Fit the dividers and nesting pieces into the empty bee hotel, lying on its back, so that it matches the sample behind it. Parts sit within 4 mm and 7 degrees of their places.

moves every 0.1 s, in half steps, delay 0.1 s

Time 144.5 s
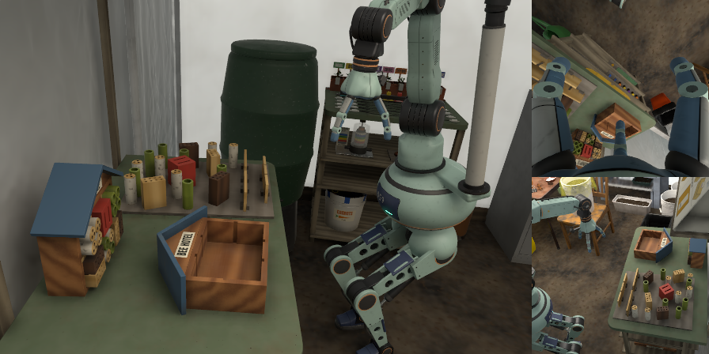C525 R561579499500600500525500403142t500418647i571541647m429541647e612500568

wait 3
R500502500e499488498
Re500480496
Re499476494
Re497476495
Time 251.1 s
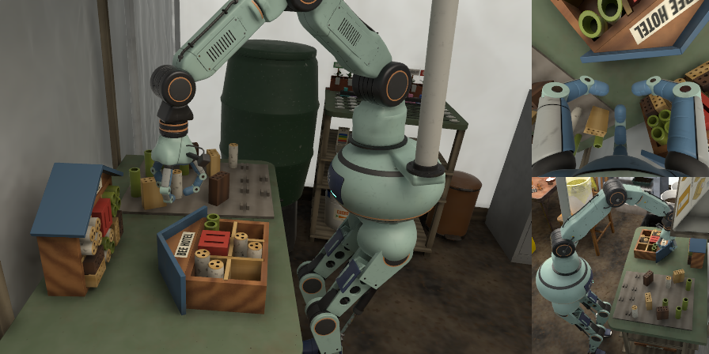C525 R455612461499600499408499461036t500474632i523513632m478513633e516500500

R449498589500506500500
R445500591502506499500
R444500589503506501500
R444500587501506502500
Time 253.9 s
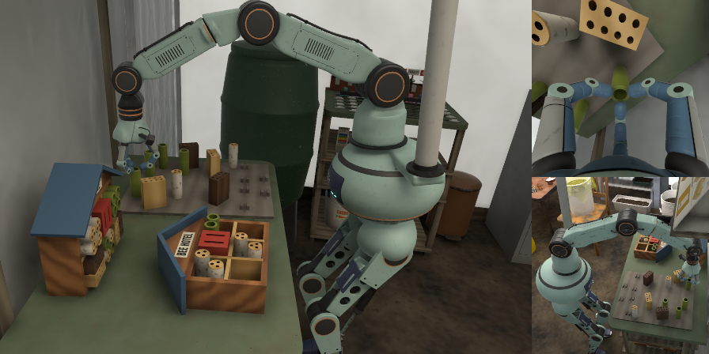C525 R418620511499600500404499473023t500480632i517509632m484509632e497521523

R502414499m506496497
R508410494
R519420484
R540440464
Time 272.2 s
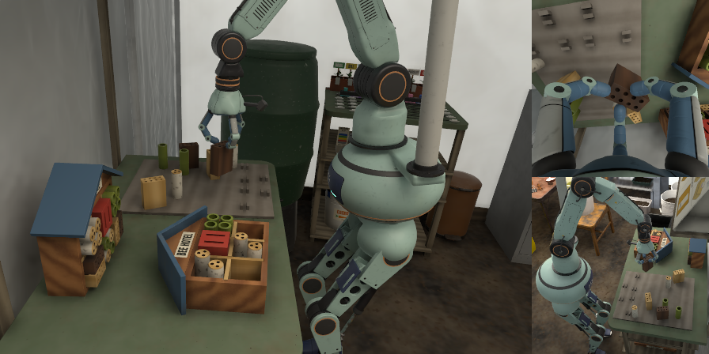C525 R481596505499600500440500420031t500476632i521511633m479511633e540473524

R544498397497562499500
R543502395497566499500m509497496
R541502396497566499500
R543502395497562499500i492497495
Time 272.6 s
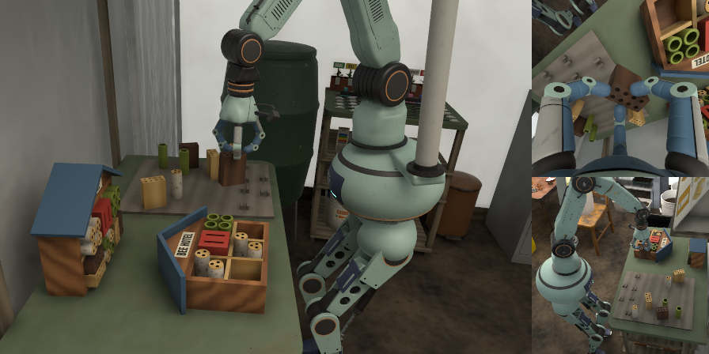C525 R490595482499600501411499455031t500476632i521511633m479511633e543473517

R543502395500558500500
R538506404500548500500m509498495
R532510418497536499500
R522516446497520499500
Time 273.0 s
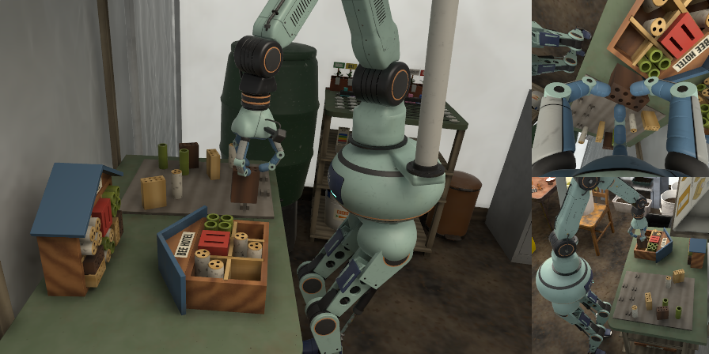C525 R499595460499600501400499495031t500476632i521511632m479511633e544475507

R512520471i491497495
R505518488
R500512496
R500506500
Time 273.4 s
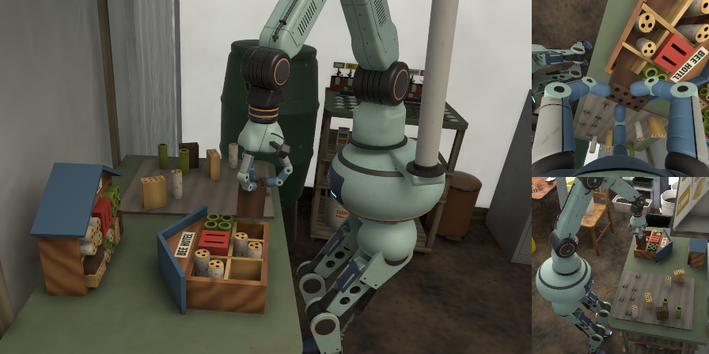C525 R502599452499600500400499504031t500477632i521511632m479512633e543478502

hold
hold
R500508500501500497500
R499518498502502495500t500502499
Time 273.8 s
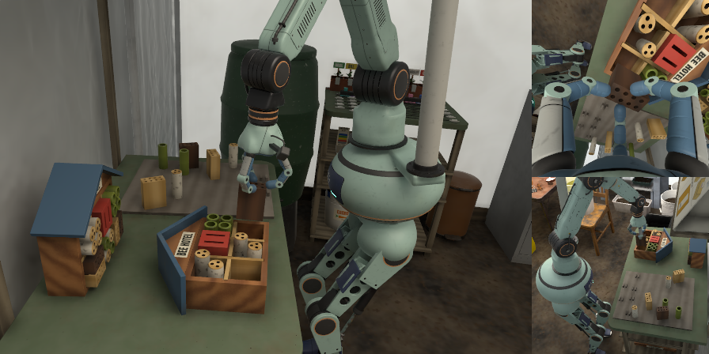C525 R502600452500600500400500504031t500477632i521511632m479512633e543478501

R499528498
R500532500
R501526502i491498495
R500516500
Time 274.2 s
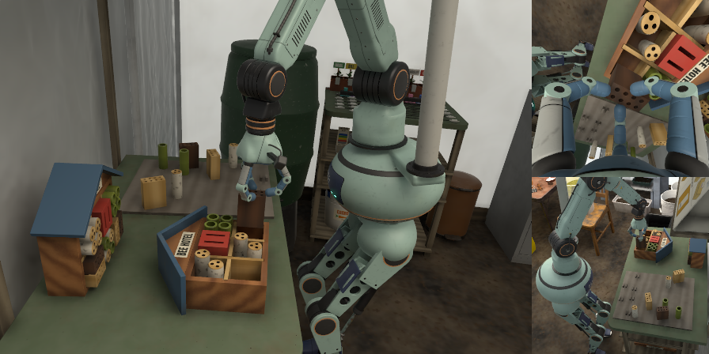C525 R502605452502600501400502505031t500477632i521511632m479512633e540481499

R500512500
R500512500
R500508500
hold
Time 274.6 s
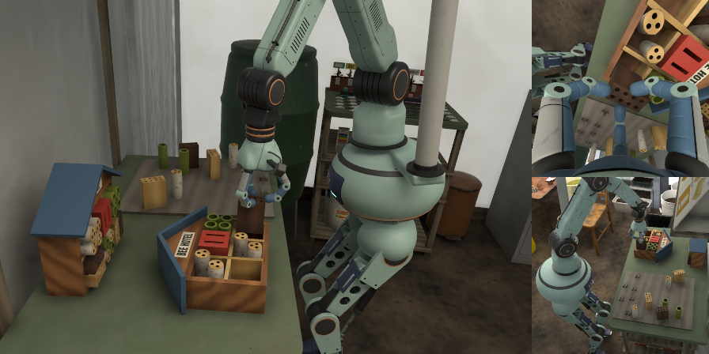C525 R502609452502600501400502505031t500477632i521511632m479512633e538482497

Ri490498495
hold
R500502500m510498494
R498518501
R499536503m510498495
R500548504i491498495
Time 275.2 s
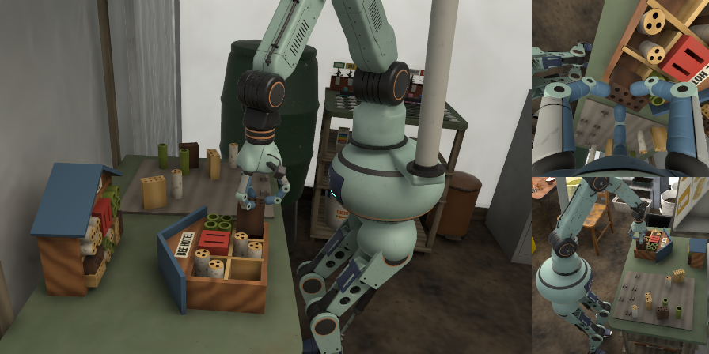C525 R502610452502600501400502505031t500477632i521511632m479512632e537483497

R501548506
R500540504t500501500
R501526502i493498496m507498496
R501514502i497499499m503499499
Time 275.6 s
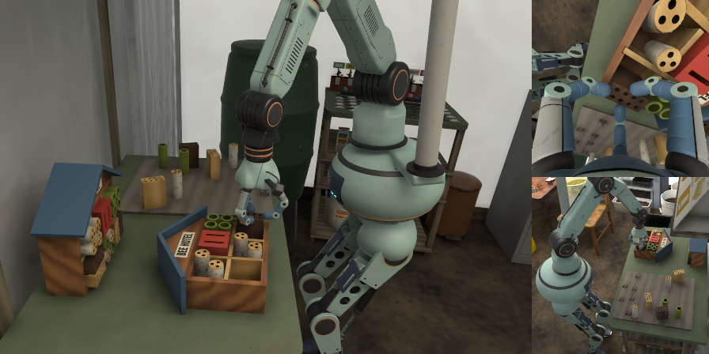C525 R502620453502600501400502505032t500477632i521511632m479512632e533488493

Rt500499500i501501500m499501500
R500500500t500497500i503502500m497502500
Rt500496500
hold
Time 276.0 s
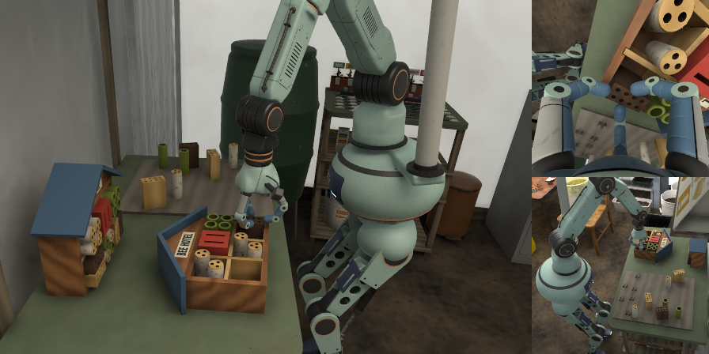C525 R502622453502600501400502505033t500476632i522512632m478512633e533489492

Ri501501500
hold
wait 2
R497478504500502500500t500497501i502502500m498502500
R495458512500508500500
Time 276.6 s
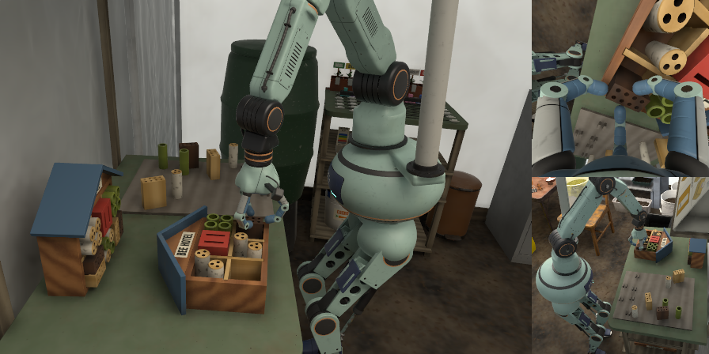C525 R502622453502600501400502504039t500473632i524513633m476513633e533489492

R488456538500516500500
R477464565500522500500t500499500
R469476585500526500500
R466490596502528499500
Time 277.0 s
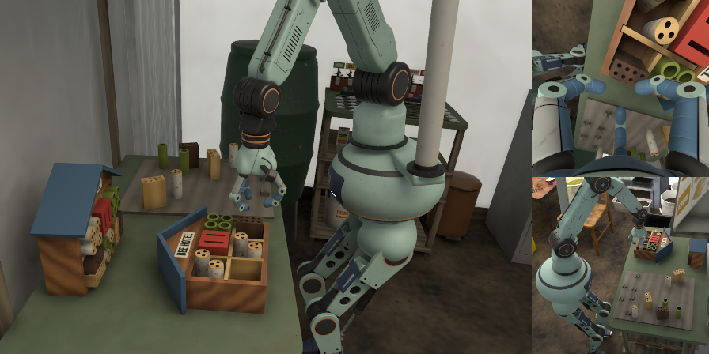C525 R500613461502600500401502515044t500470633i526515633m474515633e535483500

R465498599503532501500
R465498599501534502500
R465498599501534502500
R463500600503536501500
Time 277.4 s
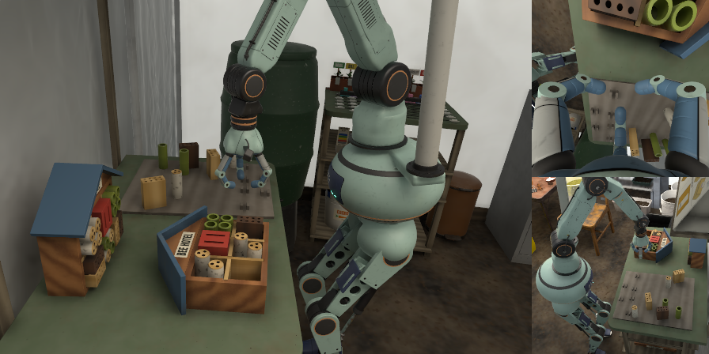C525 R492612482502600500407502538044t500470633i526515633m474515633e534480511

R465502599503538501500
R464500601501538502500
R465500599501536502500
R465500599503536501500
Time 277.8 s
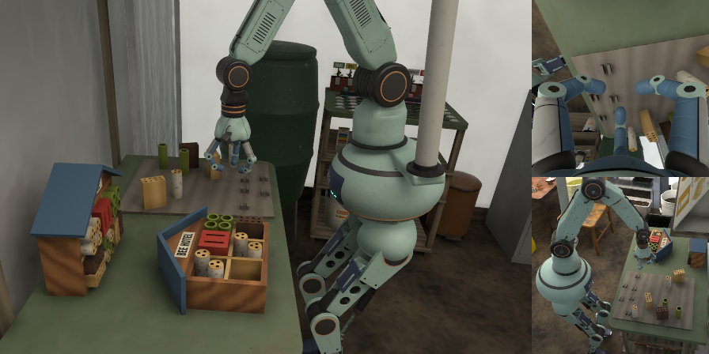C525 R484612504501600499422501562044t500470633i526515633m474515633e531479521

R465500599503536501500
R464500601503536501500
R465502599501532502500
R464504597501530502500
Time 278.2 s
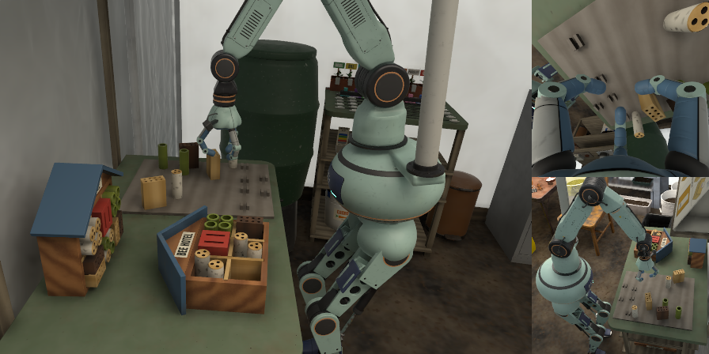C525 R477612526501600500441501581044t500470633i526515633m474515633e528480531

R469510588501530502500
R474518572503526501500
R484524544503518501500
R491528522501512502500
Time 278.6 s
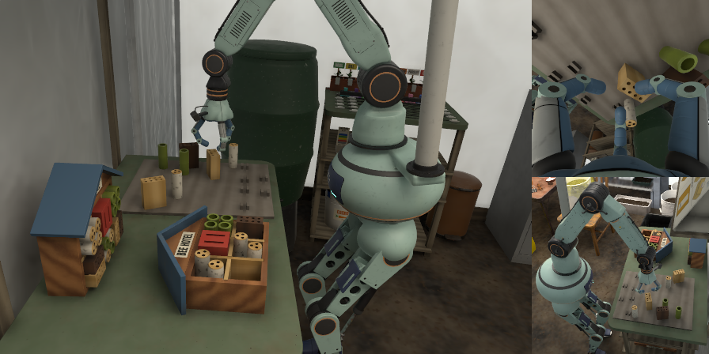C525 R470614545500600500460500592044t500470633i526515633m474515633e523483539

R497518508501506502500
hold
hold
hold
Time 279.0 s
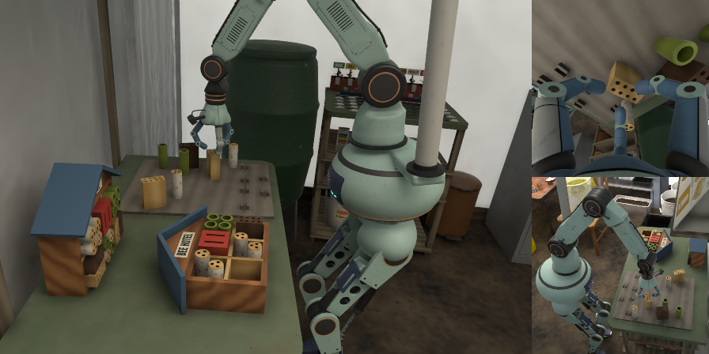C525 R469618548499600500466500594044t500470633i526515633m474515633e521486541

hold
R500518500
R500532500500498500500t500503500i496497500m504497500
R500526500
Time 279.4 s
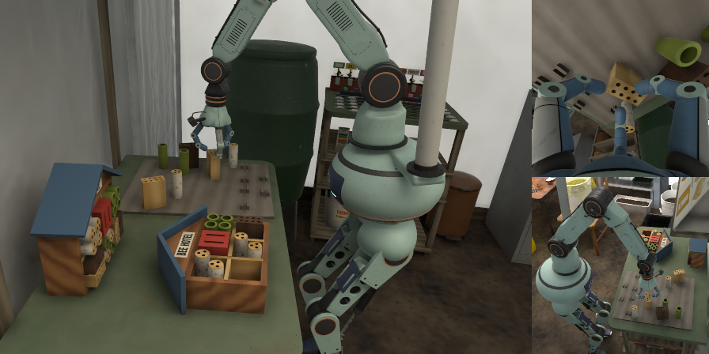C525 R469621548499600500465500594044t500470633i526515633m474515633e520487541

Rt500506500i496497500m504497500
Rt500505500i496498500m505498500
Rt500504500i496498500m505498500
Rt500503500i498499500m505498500
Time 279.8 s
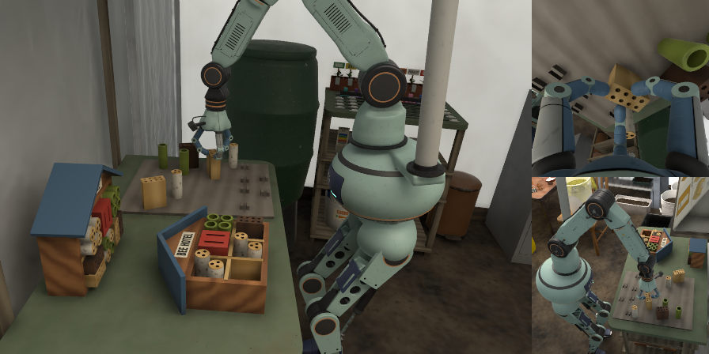C525 R469623548499600500465500594033t500476633i522512633m479512633e518488541

Rt500500499i497499498m502499498
Rt500501498i494497496m505497496
R500498500t500502498
R500480500
R500458500m506498497
R500432500
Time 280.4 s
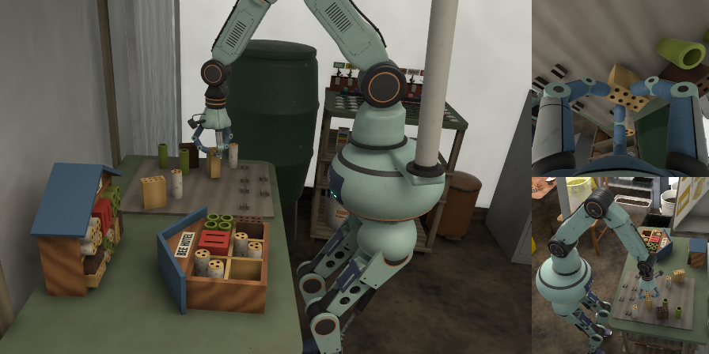C525 R469620548499600500465500594032t500476632i521511632m479511633e519487541

R501412497
R503410489i493497496m507497496
R505420475t500503498i492497496m508497496
R512442444499504498500t500504498
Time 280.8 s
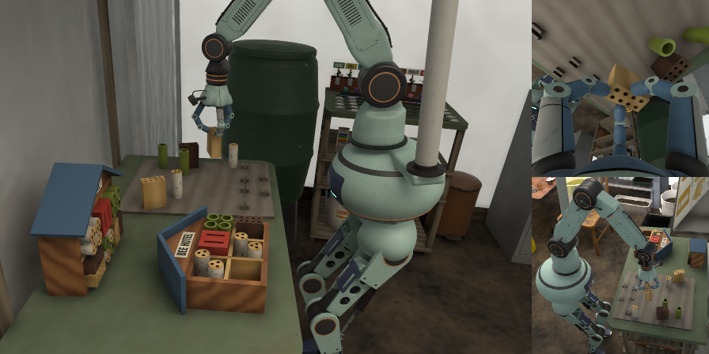C525 R469602546499600500465499594032t500476632i521511632m479511633e530479539

R518462417499506498500
R522482403500508500500t500503499
R524494398500508500500
R526500397499508498500
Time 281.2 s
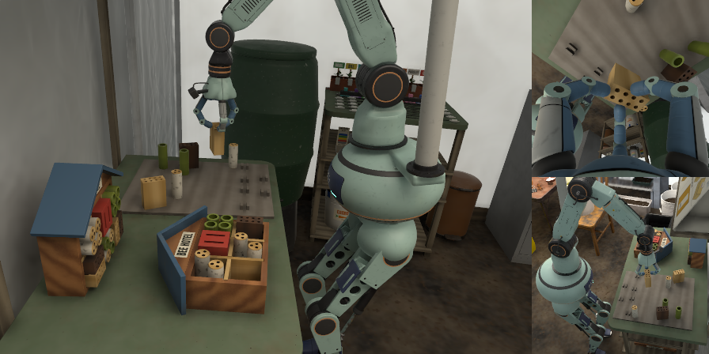C525 R474595528499600501469499595032t500476632i521511632m479511633e538474533

R523500396499508498500
R523500396500510500500
R524500398498510501500
R524500398497510499500
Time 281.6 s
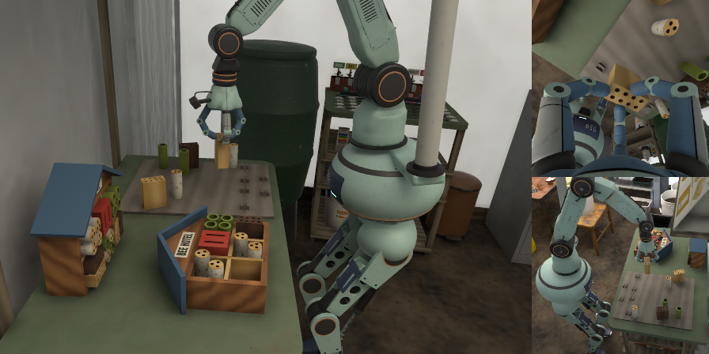C525 R479595505499600501476499597032t500476632i521511632m479511633e540473525

R525500395497510499500
R525502395498510501500
R524502398498510501500
R523500396499510498500
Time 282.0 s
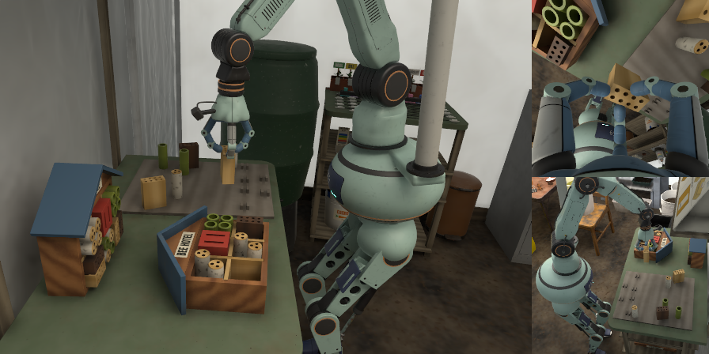C525 R484595483499600501483499599032t500476632i521511632m479511633e540474517

R523500396499510498500
R525500395497510499500
R525500395498510501500
R524500398498510501500
